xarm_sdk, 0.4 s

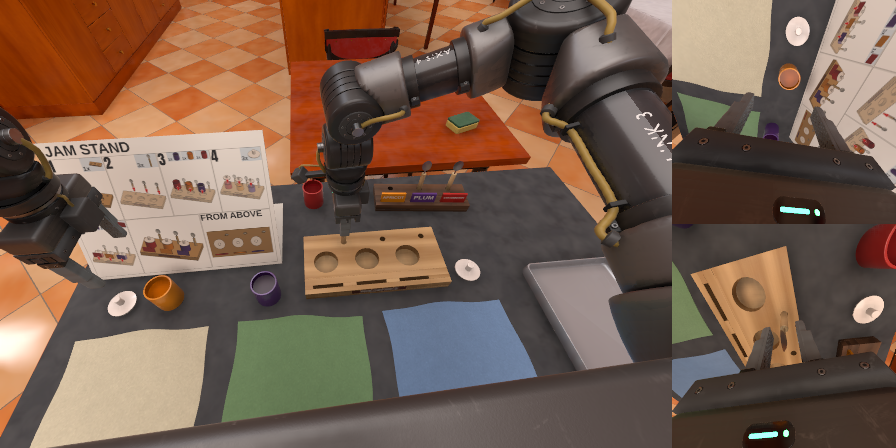R 490 -70 100, 0 0 -100, 100 -2 0, 32. L 390 321 211, 1 0 -100, 100 -3 1, 80. Base. Head -7 53. Camera 124 -9 585, 60 -7 -80, -12 -99 0
right.set_servo_cartesian([490.4, -70.2, 99.9, 179.9, 0.0, 88.6])
right.set_gripper_position(249)
left.set_servo_cartesian([389.6, 320.7, 211.3, 179.6, 0.2, 88.5])
left.set_gripper_position(618)
base.move(0.0, 0.0, 0.0)
head.move(-6.9, 52.7)

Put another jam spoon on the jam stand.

right.set_servo_cartesian([495.3, -77.8, 167.1, 180.1, -0.1, 88.6])
left.set_servo_cartesian([389.6, 320.4, 211.6, 179.6, 0.2, 88.5])
base.move(0.1, 0.0, 0.0)
